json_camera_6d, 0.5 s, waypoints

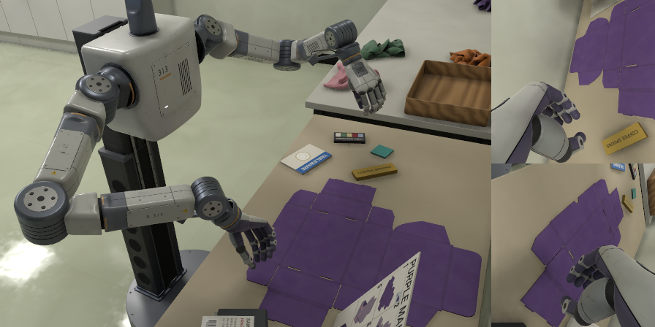R 23 228 1146, 36 93 12, 42 -28 87, 21, tips 16 30 123, 21 65 124, 4 67 125, -12 70 122, -28 72 109. L 348 -163 1430, 30 72 63, -30 -55 78, 21, tips 16 -30 123, 21 -65 124, 4 -68 125, -12 -70 122, -28 -72 109. Base. Camera 964, -7 -82 -57
{"right": {"position": [0.023, 0.228, 1.146], "rotation": [-0.835, 0.259, 0.486, 0.418, -0.277, 0.865], "gripper": 0.021, "thumb": [0.016, 0.030, 0.123], "index": [0.021, 0.065, 0.124], "middle": [0.004, 0.067, 0.125], "ring": [-0.012, 0.070, 0.122], "little": [-0.028, 0.072, 0.109]}, "left": {"position": [0.348, -0.163, 1.430], "rotation": [-0.904, 0.426, -0.048, -0.302, -0.552, 0.778], "gripper": 0.021, "thumb": [0.016, -0.030, 0.123], "index": [0.021, -0.065, 0.124], "middle": [0.004, -0.068, 0.125], "ring": [-0.012, -0.070, 0.122], "little": [-0.028, -0.072, 0.109]}, "base": [0.000, 0.000, 0.000]}

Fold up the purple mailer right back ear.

{"right": {"position": [0.023, 0.239, 1.153], "rotation": [-0.834, 0.260, 0.486, 0.418, -0.278, 0.865], "gripper": 0.030, "thumb": [0.015, 0.024, 0.124], "index": [0.021, 0.069, 0.125], "middle": [0.004, 0.070, 0.125], "ring": [-0.012, 0.070, 0.122], "little": [-0.027, 0.072, 0.109]}, "left": {"position": [0.363, -0.101, 1.423], "rotation": [-0.917, 0.332, 0.223, -0.042, -0.635, 0.771], "gripper": 0.030, "thumb": [0.015, -0.024, 0.124], "index": [0.021, -0.069, 0.125], "middle": [0.004, -0.070, 0.125], "ring": [-0.012, -0.071, 0.122], "little": [-0.027, -0.072, 0.109]}, "base": [0.000, 0.000, 0.000]}
